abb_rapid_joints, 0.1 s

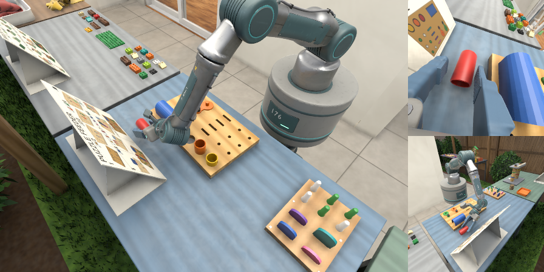R joints 10 61 89 -75 57 -39, 608 -306 36, -6 -81 -59, -100 4 4, 55. Torso joints 162. Base. Camera 853 294 729, -41 -47 -78, -76 65 1
MoveAbsJ [10.1,61.3,88.6,-74.9,56.5,-39.1], vmax, fine, tool0;
g_MoveTo 55.4;
Set_torso [162.2];
Set_base [0.0,0.0,0.0];

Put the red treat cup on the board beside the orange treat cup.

MoveAbsJ [10.1,62.3,88.0,-75.3,56.2,-38.6], vmax, fine, tool0;
Set_base [0.0,0.2,0.0];
